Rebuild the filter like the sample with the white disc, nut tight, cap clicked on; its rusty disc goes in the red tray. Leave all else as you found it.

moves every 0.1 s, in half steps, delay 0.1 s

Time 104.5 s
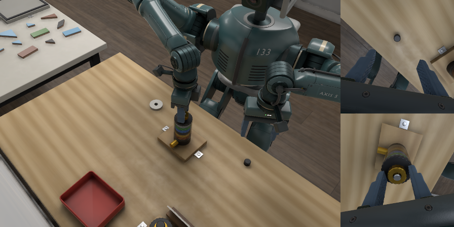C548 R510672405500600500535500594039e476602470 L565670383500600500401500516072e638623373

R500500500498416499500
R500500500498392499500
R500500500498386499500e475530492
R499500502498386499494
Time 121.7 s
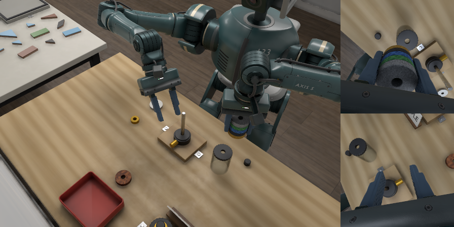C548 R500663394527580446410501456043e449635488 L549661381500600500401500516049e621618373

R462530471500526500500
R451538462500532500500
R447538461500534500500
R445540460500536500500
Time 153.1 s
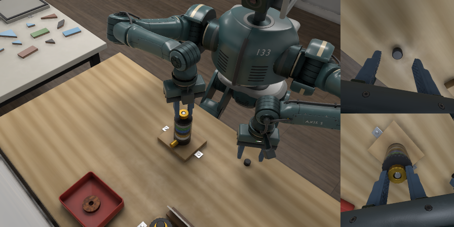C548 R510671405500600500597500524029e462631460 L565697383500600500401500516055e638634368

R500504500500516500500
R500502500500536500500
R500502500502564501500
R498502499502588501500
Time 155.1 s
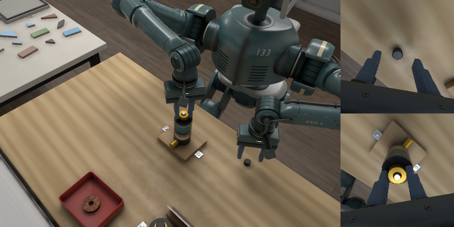C548 R510672405500600499400500495030e469611468 L565697383500600500401500516055e637634368

R500502504504614500500
R500502504504614500500
R500502504504614500500
R500502504504614500500e536464508
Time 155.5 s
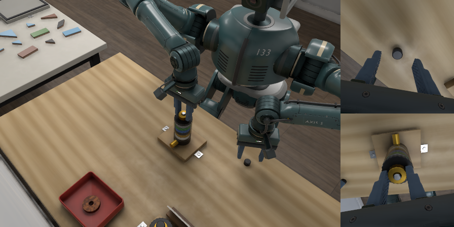C548 R510672405500600499429501571030e474605470 L565697383500600500401500516055e638634368

R500502504504616500500
R501502503506614500500
R501502503506610500500e522484500
R501502503504590502510
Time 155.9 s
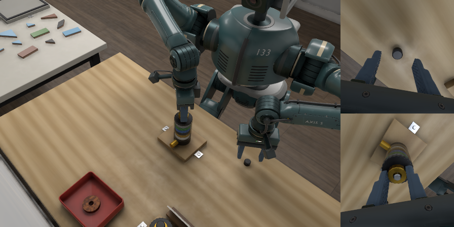C548 R510672405501600499505501600030e481597472 L565697383500600500401500516055e638634368

R501502503502520501509
R501502503502444501500
R498500499501400498500
R498498499498388499500
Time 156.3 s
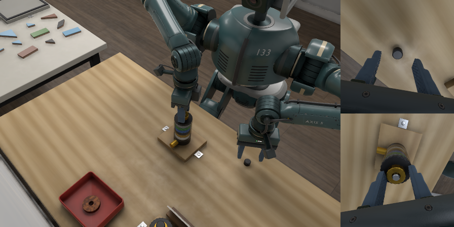C548 R510672406500600500523500597039e481598471 L565697383500600500401500516055e638634368

R500498500498388499500
R502500501498388499500
R501500498498386499500e475530492
R498500499498386499500
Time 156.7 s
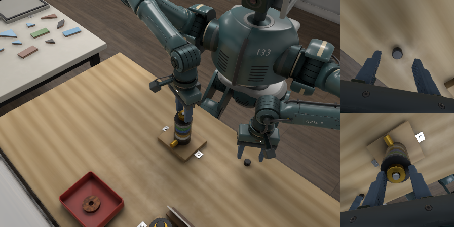C548 R510672405500600500444500583039e473605469 L565697383500600500401500516055e638634368

R500498500498386499500
R500500500498386499500
R500500500496386498500e483526493
R500500500498386499500
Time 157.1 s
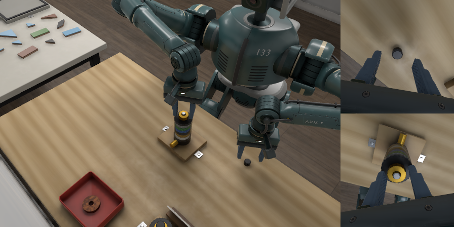C548 R510672405500600500401500515039e469612467 L565697383500600500401500516055e638634368

R500500500498386499500
R501500498498386499500
R498500499498386499500e488524493
R500500500498386499500
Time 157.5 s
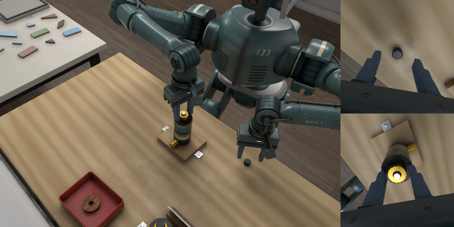C548 R510672405500600500423500436039e465618465 L565697383500600500401500516055e638634368

R500500500498386499500
R500500500498386499500e492524492
R500500500498386499500
R500500500498386499500
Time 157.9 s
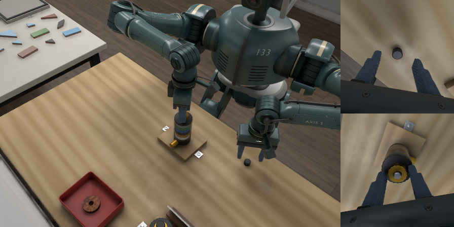C548 R510672405500600500495500400039e464623463 L565697383500600500401500516055e638634368

R500500500498386499500e494520493
R500500500498386499500
R500500500498386499500
R501500498498386499500
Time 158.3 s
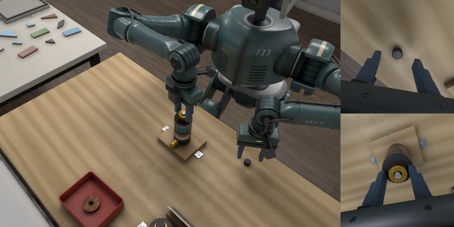C548 R510672405500600500571500429039e462628462 L565696383500600500401500516055e638634368

R501500498496392500500e498514495
R502500501498404499487
R499500502498442499500
R500500500500482500500
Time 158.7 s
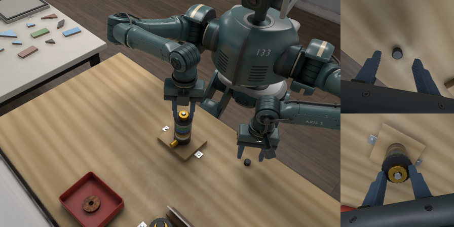C548 R510672405500600500600500499035e462632460 L565697383500600500401500516055e638634368

hold
hold
R498500499500502500493
R498500499500502500504
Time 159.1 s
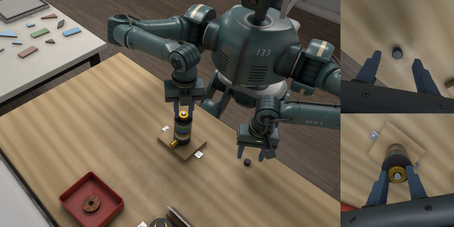C548 R510672405500600500600500507030e462633460 L565697383500600500401500516055e638634368

hold
hold
R498500499500542500500
R498500499502584501500
R498500499502606501500
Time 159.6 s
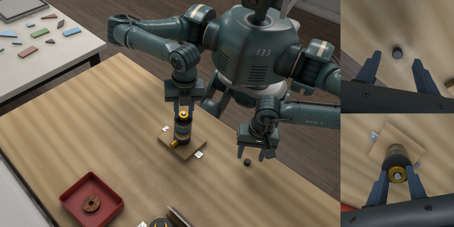C548 R510672405500600500600500496030e462632460 L565697383500600500401500516055e638634368

R498500499502612501500e504474510
R497500501502614501500
R499500502502614501500
R499500502504616502500
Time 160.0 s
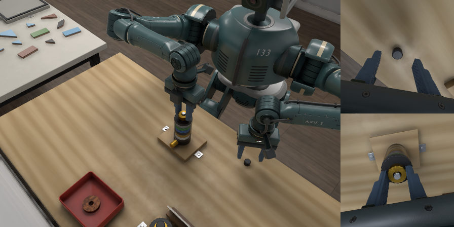C548 R510672405500600500568499427030e462628462 L565697383500600500401500516055e638634368

R499500502504616500500e508472508
R499500502504614500500
R499500502504612502500
R499500502504614502500
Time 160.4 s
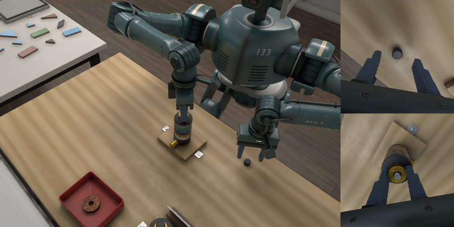C548 R510672405501600499491500400030e463623464 L565696383500600500401500516055e637634368

R499500502504614502500e513470510
R499500502504614500500
R499500502504614500500
R499500502504614500500
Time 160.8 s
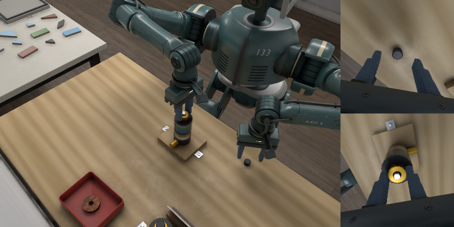C548 R510672405500600499421500439030e466618465 L565697383500600500401500516055e638634368

R499500502503612499500e518468510
R499500502502612501500
R499500502504614502500
R499500502504614500500
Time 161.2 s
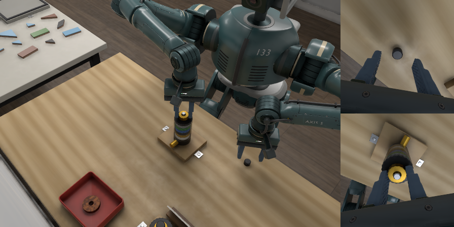C548 R510672405500600499401500517030e469611468 L565697383500600500401500516055e638634368

R499502502504614500500
R499502502504614502500e527466509
R499502502504614502500
R499502502504612502500
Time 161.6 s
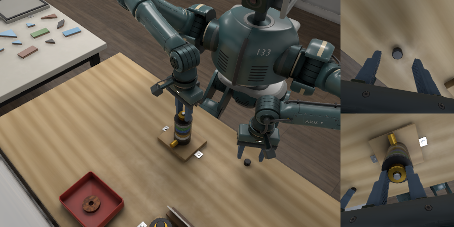C548 R510672405501600500446501584030e473605469 L565697383500600500401500516055e638634368

R499502502504612502500
R499502502504608502500e538466507
R499502502504590502510
R499502502504520502509
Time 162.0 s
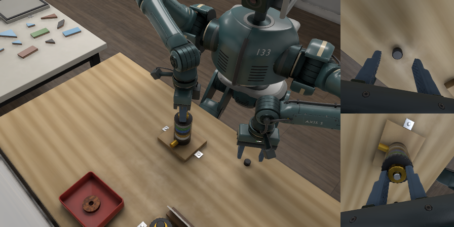C548 R510672405500600499524501597030e480599471 L565697383500600500401500516055e638634368

R499500502500444500500
R500500500498402499500
R500500500498388499500
R500500500498386499500
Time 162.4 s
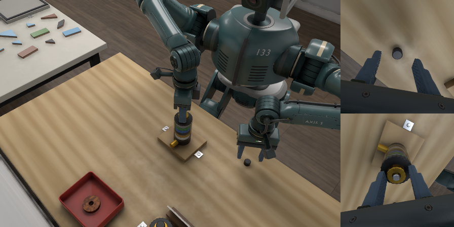C548 R510672406500600500504500600039e478600471 L565697383500600500401500516055e638634368

R498500499498386499500e475528492
R500500500498386499500
R501498498497386501500
R500500500498386499500
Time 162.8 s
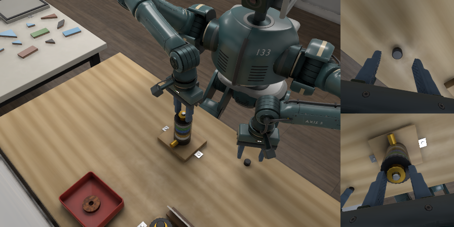C548 R510672405500600500428500570039e472607469 L565696383500600500401500516055e638634368

R500500500498386499500
R500500500498388499500e483526493
R500500500498388499500
R500500500498386499500
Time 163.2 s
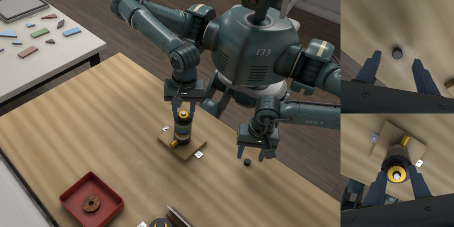C548 R510672405500600500400500494039e468614467 L565697383500600500401500516055e638634368

R500500500498386499500e488526493
R500500500498386499500
R500500500498386499500
R500500500498386499500e490524492
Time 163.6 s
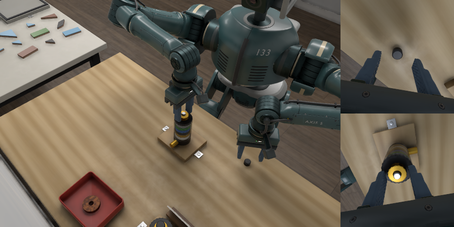C548 R510672405500600500437500422039e465620465 L565697383500600500401500516055e638634368

R500500500496386498500
R500500500498386499500
R500502500498386499500e495522491
R501502498498386499500
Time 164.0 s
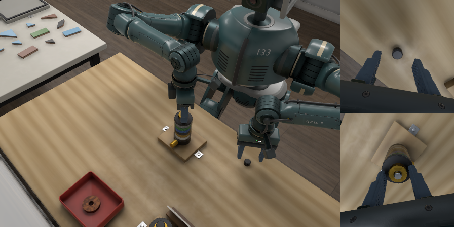C548 R510672405500600500516500401039e463625463 L565697383500600500401500516055e638634368

R500500500496386500500
R500500500497386501500e497518492
R500500500498386499500
R500500500498392499500
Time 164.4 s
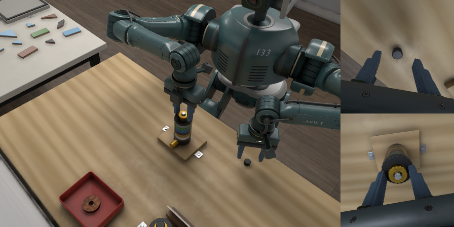C548 R510672405500600500584500445039e462630461 L565697383500600500401500516055e638634368

R500500500498410499487
R500500500500480500500
R500500500502556501500e502484505
R498500499502600501500
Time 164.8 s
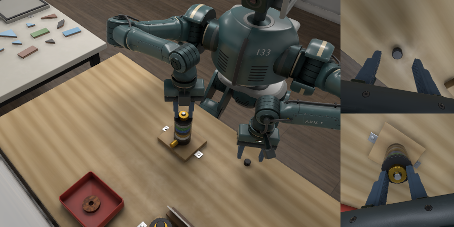C548 R511672405501600500600499496030e461633460 L565697383500600500401500516055e638634368

R498500499502612501500
R498500499502616501494
R497500501504616502500e507472509
R497500501504616502500
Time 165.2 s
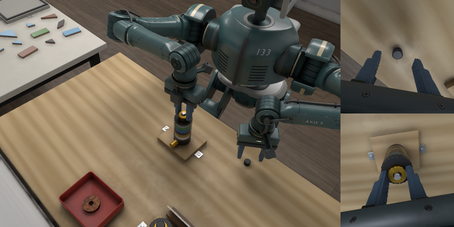C548 R511672405501600500570499429030e462629461 L565697383500600500401500516055e638634368

R497500501504616502500
R497500501504616502500
R497502501504616502500e509472510
R497500501504616502500
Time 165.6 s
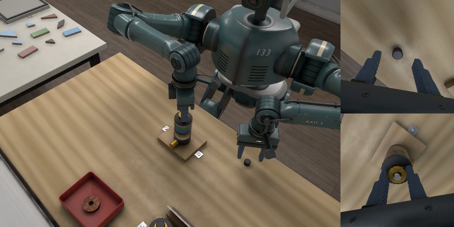C548 R510672405500600499494499400030e463624463 L565697383500600500401500516055e638634368

R497500501504616502500
R497500501504616500500
R497500501504616500500e513470510
R498500504504616500500
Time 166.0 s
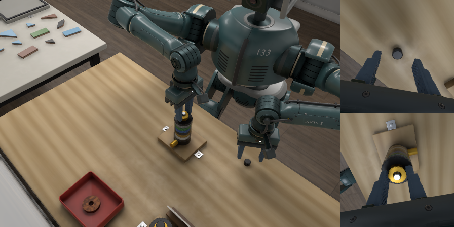C548 R510672405500600499422500437030e465619465 L565697383500600500401500516055e638634368

R498500504504616502500
R498502504504616502500
R499502502504616500500e520466510
R499502502504616500500
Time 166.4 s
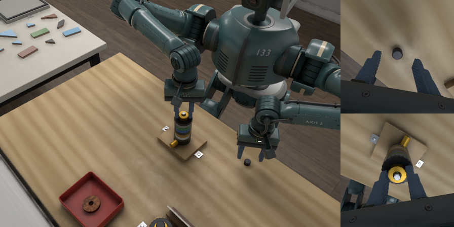C548 R510672405500600499401500515030e468613467 L565697383500600500401500516055e638634368

R499502502504616502500
R499502502504616502500
R499502502504614502500
R499502502504614502500e533464509
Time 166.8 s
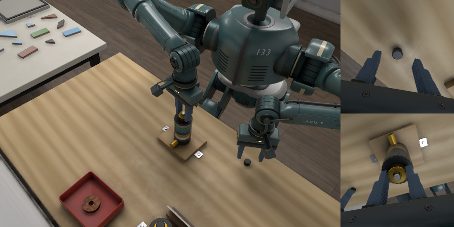C548 R510672405500600499446501584030e473606469 L565697383500600500401500516055e637634368

R499502502504614502500
R501502503504610502500
R499502502504598500500
R499502502503560499500
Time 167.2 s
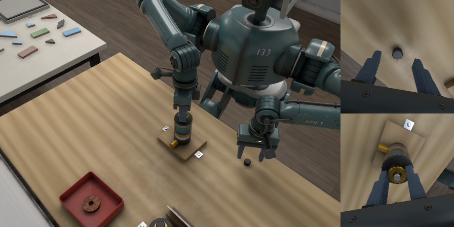C548 R510672405500600499525501597030e479599471 L565697383500600500401500516055e638634368

R499502502502522501500
R499502502502504501500
hold
R499502502502492501510 L499502502500500500483
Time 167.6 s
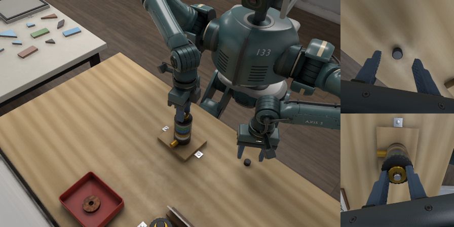C548 R510672405500600499550501587030e482597471 L565697383500600500401500516055e638634368

R499502502500458500509 L498518504
R500500500498420499500 L500534506
R500498500498396499500 L500540504
R501498498498388499500 L501536503500500500462e497508497
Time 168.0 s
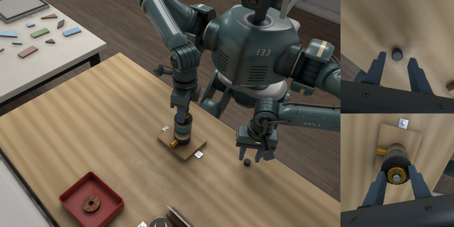C548 R510673406500600500523500597039e479599471 L565700383500600500401500516038e637636368

R500500500498386499500e473530491 L500522500
R500500500498386499500
R500500500498386499500 L500502500
R499500497498386499500
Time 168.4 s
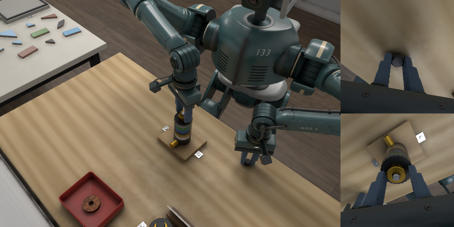C548 R510673406500600500444500583039e473606469 L565705384500600500401500516020e636637367

R500500500497386501500e482528490
R500500500497386501500
R500500500498386499500
R498500499499386497500e487526490
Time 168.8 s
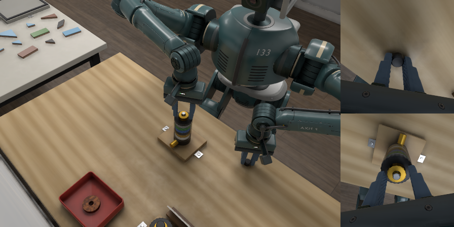C548 R510673405500600500401500514039e468613467 L565705384500600500401500516020e636637367

R500500500498386499500
R500500500498386499500
R500502500498386499500
R500500500496388498500e490524494
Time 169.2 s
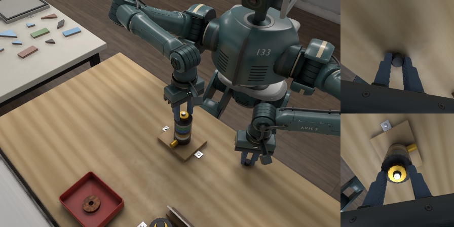C548 R510673405500600500423500436039e465619465 L565705384500600500401500516020e636637367

R500500500498386499500
R501500498498386499500
R501500498498386499500e495522491
R500500500497386501500
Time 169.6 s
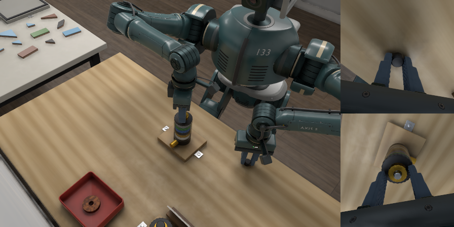C548 R510673405500600500495500400039e463625463 L565705384500600500401500516020e636637367

R500500500497386501500
R500502500498386499500e494520493
R500502500498386499500
R500500500498386499500
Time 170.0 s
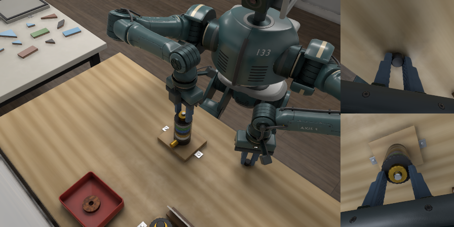C548 R510673405500600500571500429039e462629461 L565705384500600500401500516020e636637367

R500500500498392499500
R500500500498410499487
R500500500500480500500e503496499
R500500500502556501500
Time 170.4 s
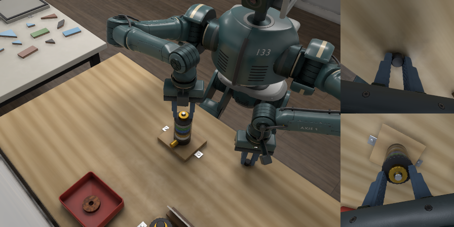C548 R510673405501600500600499497035e461634460 L565705384500600500401500516020e636637367

R498500499502600501500
R498500499502612501500
R498500499504616502493
R498500499504616502504e507472509
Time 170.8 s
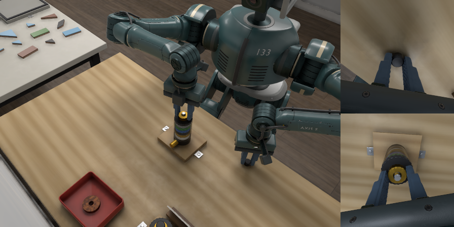C548 R511673405501600500583499444031e462631461 L565705384500600500401500516020e636637367

R497500501504616502500
R497500501504616502500
R497500501504616502500
R497500501504616502500e509470510
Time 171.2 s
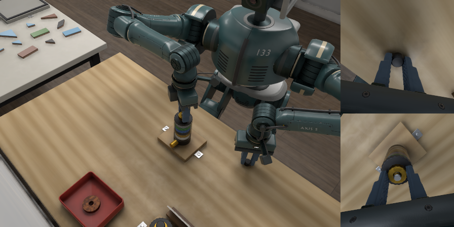C548 R511673405501600500514500401031e463626463 L565705384500600500401500516020e636637367

R497500501504614502500
R497500501504614502500
R499500502504616502500
R500500500504616502504e513470510
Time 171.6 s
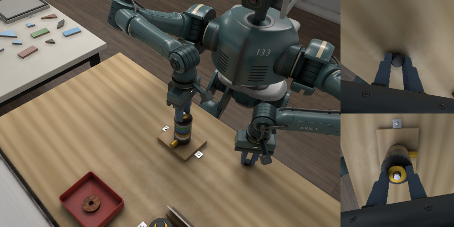C548 R510673405500600500436500423030e464620465 L565705384500600500401500516020e636637367

R500500500502614501500
R500500500502614501500
R500500500503614499500
R500500500503614499500e518468510
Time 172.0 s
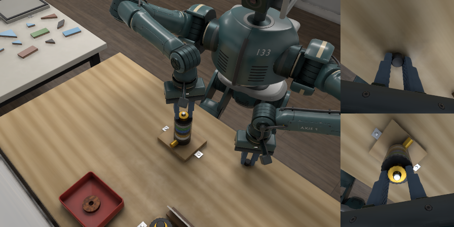C548 R510673405500600499400500496030e467615466 L565705384500600500401500516020e636637367

R498500499504614500500
R497500501504614502500
R497500501504614502500
R497500501504614502500e528464510
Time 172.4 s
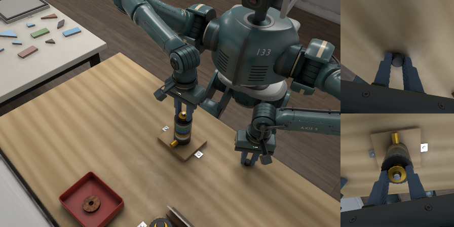C548 R510673405501600500429501571030e471608468 L565705384500600500401500516020e636637367

R497502501504614502500
R497502501503614503500
R497502501504610502500
R497502503504590502510
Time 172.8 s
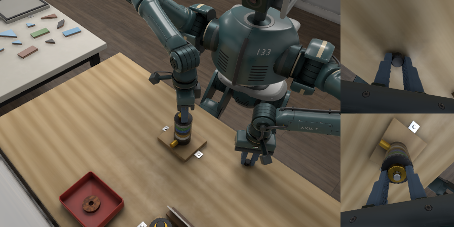C548 R510673405501600499505501600030e477601470 L565705384500600500401500516020e636637367

R497502503504520502509
R500500500502444501500
R500500500500400500500
R500500500498388499500e473530493
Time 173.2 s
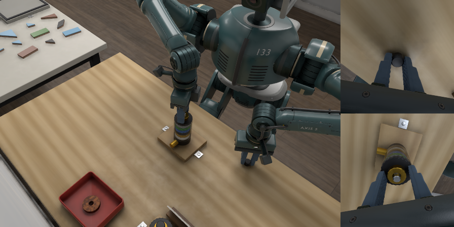C548 R510673405500600500523500597039e478600470 L565705384500600500401500516020e636637367

R500500500498386499500
R501500498498386499500
R500500500498386499500
R500500500498386499500e479528493
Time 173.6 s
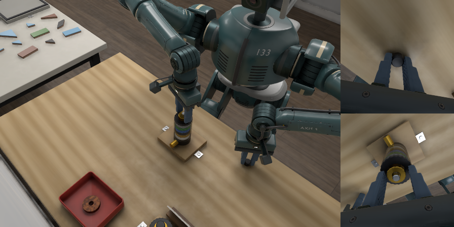C548 R510673405500600500444500583039e472607468 L565705384500600500401500516020e636637367

R500500500498386499500
R500498500496386498500
R500500500496388498500
R500500500498388499500e487526490
